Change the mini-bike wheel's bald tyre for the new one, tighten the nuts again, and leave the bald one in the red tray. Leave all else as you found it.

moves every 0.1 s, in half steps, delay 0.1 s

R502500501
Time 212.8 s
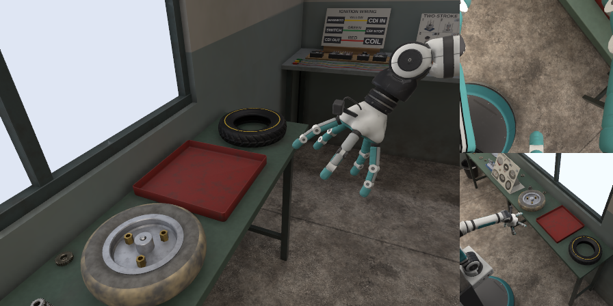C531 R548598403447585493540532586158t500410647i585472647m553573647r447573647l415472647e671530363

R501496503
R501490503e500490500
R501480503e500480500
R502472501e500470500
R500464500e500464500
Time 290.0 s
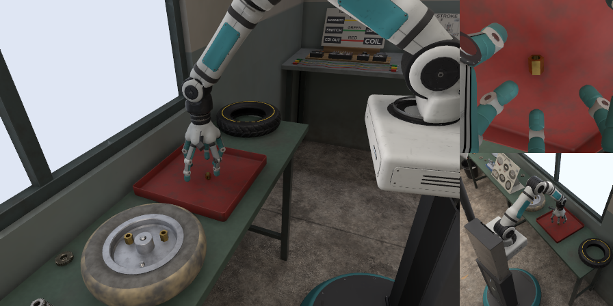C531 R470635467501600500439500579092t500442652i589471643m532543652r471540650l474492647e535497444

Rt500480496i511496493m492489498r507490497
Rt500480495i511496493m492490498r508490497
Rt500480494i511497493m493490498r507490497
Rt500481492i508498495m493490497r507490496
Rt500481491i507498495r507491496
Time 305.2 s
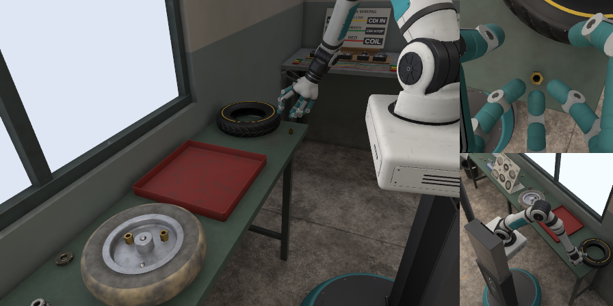C531 R549627543458590508583535544045t500446647i552483646m511515646r489515647l482494647e588487481

R496476499494500466500t500512500i489504500
R493464491496500477500t500512500i489504500
R489452479t500511500i489503500
R475452454503500499500t500511500i489503500
R462464432504502500500t500511500i489503500
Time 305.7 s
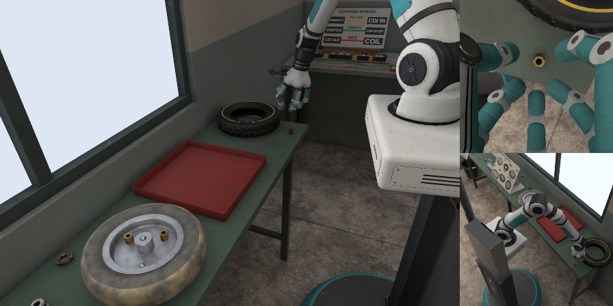C531 R547619541480598504589517543033t500464647i537488646m511515646r489515647l482494647e583483474

R451480415506502500500t500511500i489504500
R445492408506500502500t500511500i489504500
R444496407505500504500t500505500i495502500
R445498408505500504500t500504500i495502500
R445498408505500504500t500502499i497501499m498498499r502498499l503501499
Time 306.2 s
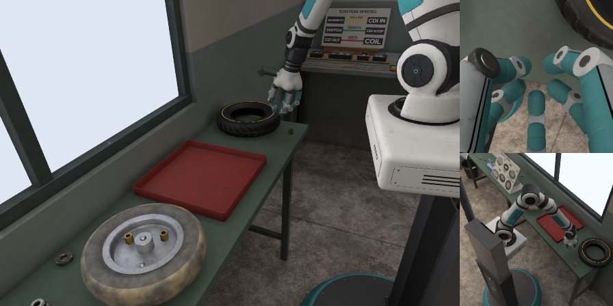C531 R534614520479597510589515543023t500479647i522493647m511515646r489515647l482494647e580474459

R445498408504500506500t500506497i492503496m495493496r505493496l508503496
R445498408t500501500i498500500m500500501r499500500l499500500
R445500408t500499501m502502501r498502501
R445498410497498503500
R445498410r499502501
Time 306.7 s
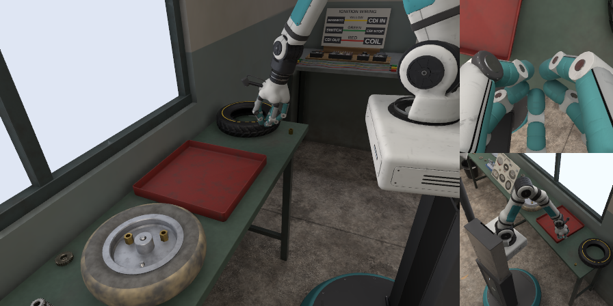C531 R519614496476596513589516543018t500482646i518494646m510513646r490513646l484495645e575471447

R445498410496500500500
R445498410494500500500
R445498410494500500500
R445498410494500500500
R445498410
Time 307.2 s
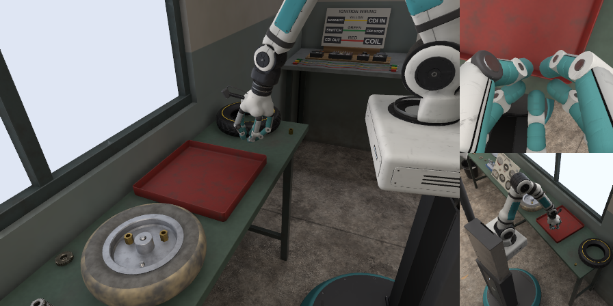C531 R503614472476597510589518543022t500481647i518494647m511515646r489515647l482494646e570470438

R444498412494498500500
R445498410
R445498410494500498500
R447498411494500498500
R446498413494500498500
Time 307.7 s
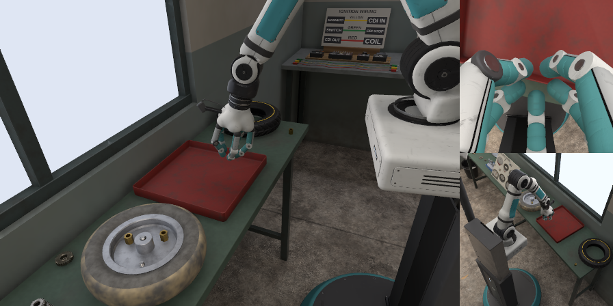C531 R488614447477597506589518543022t500481647i518494647m511515646r489515647l482494646e562472430

R444498412493500495500
R444498412495498492500
R444498412495498490500
R444498412495500490500
R444498412496500488500
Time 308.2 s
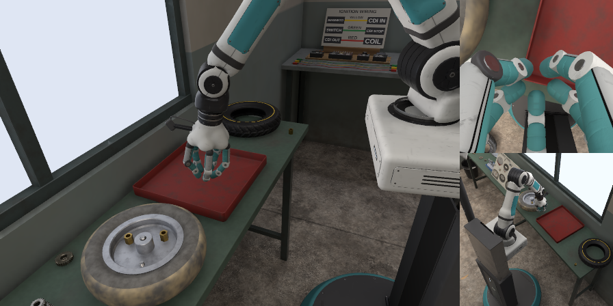C531 R472614423484599502589514543022t500481647i518494647m511515646r489515647l482494646e552478421

R446498413497500486500
R446498413499500487500
R449498416498500489500
R453496426498500493500
R462498438500500496500
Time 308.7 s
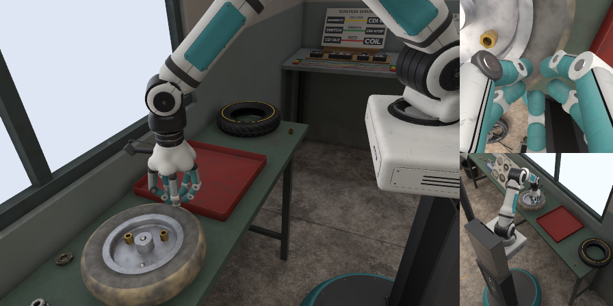C531 R457615399496600501591503542022t500481647i518494647m511515646r489515647l482494646e539489411

R473504453500500496500
R482510469
R491508484
hold
hold
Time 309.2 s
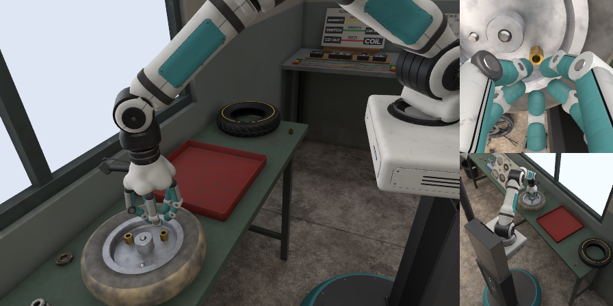C531 R450616387500600501591500542022t500481647i518494647m511515646r489515647l482494646e533497406

hold
R501498503
hold
R502504501t500504500i497501500m498498500r502497500l503501500
R504516501t500505500i495502500m497496500r503496500l504502500
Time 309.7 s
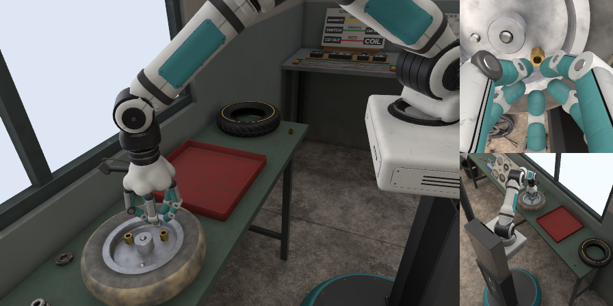C531 R450616387500600500591500542022t500481647i518494647m511515646r489515647l482494646e533497406

R504526501t500505500r503496500l504502500
R503528503t500504500i495502500m497496500r503496500l505502500
R503526503t500503499i495502498m498497498r503496498l504501498
R504528501498500499500t500510495i487504492m492489493r508489492l513504493
R504522501t500501500i499500500m500499500r501499500l501500500
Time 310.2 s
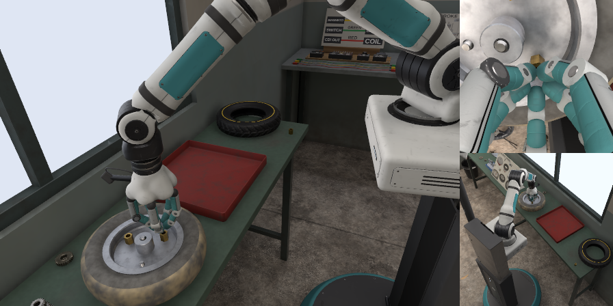C531 R450623388500600500591500542010t500487647i513496647m508511646r493510647l487496646e531500405

Rt500502499i497501499m498498499r502497499l503501499
hold
Rt500499500i500500501m500500501r500501500l500500501
Rl500500501
hold
Rt500501500i499500499
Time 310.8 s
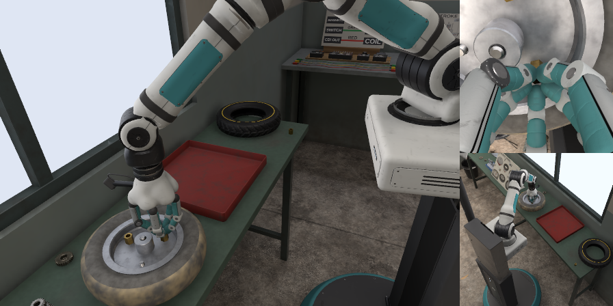C531 R450626388500600500591500542010t500487647i512496647m508510647r493510647l488496647e530501405

R505498504t500501500
hold
hold
hold
R502510501
R502520501500492500500
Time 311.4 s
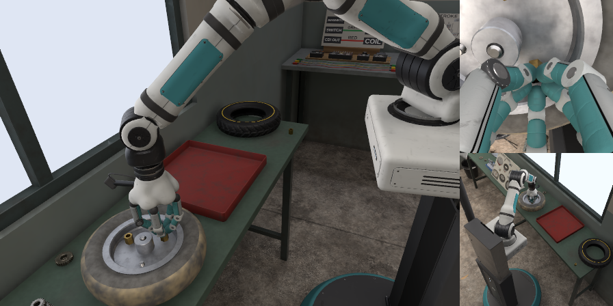C531 R451626388500600500591500542009t500487647i512496647m508510647r493510647l488496647e530501405

R504516501500456500500
R505514504500416500500m499499499r500499500
R503514503500396500500
R503514503500392500500l499500501
R503514503502392501500m499498499r500499500
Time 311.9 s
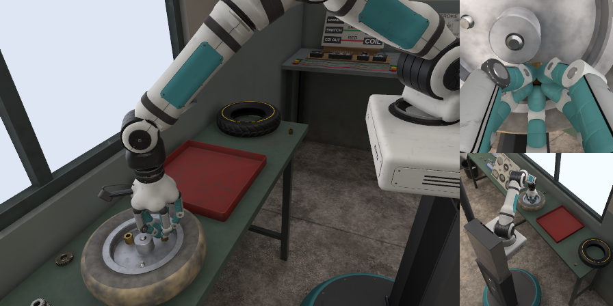C531 R450627388500600499559501581009t500488647i512497647m507511647r493510647l489496646e529502405

R502514505502390501500i499499500
R502514505500390500500
R502514505500390500500m499497499r501499500
R503514503500392500500i499499500
R503514503502392501500m500498499
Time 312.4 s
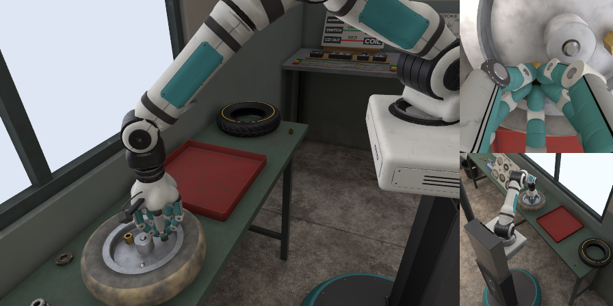C531 R450627388500600499464501593009t500487647i511497646m507510647r492509647l489495646e529502405

R503514503503390499500l499502501
R503514503501390498500l499503502
R503514503500390500500l498503502
R503514503500392500500r501500500
R503516503500392500500m499499500
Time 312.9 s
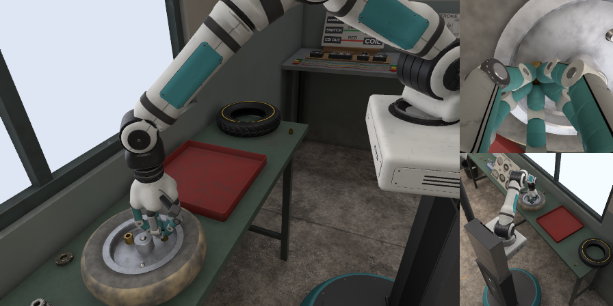C531 R450627388500600500402500521009t500487647i512496647m508510647r493509647l490495646e529502405

R503516503500390500500l497503502
R504516501500390500500i498499500
R504516501500390500500
R503516503501392498500
R503516503501392498500m499499499l496503502
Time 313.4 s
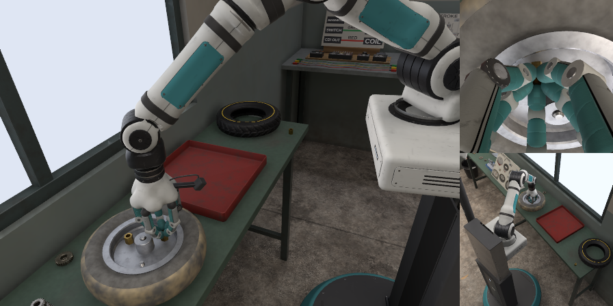C531 R450627388499600500429500429009t500487647i512496647m508510647r493510647l490496646e529502405

R504516501500390500500i497499500l496503502
R504516501498390499500
R503516503499392497500m498499499l495503502
R503516503501392498500i497499499r500499499
R504516501500394500500
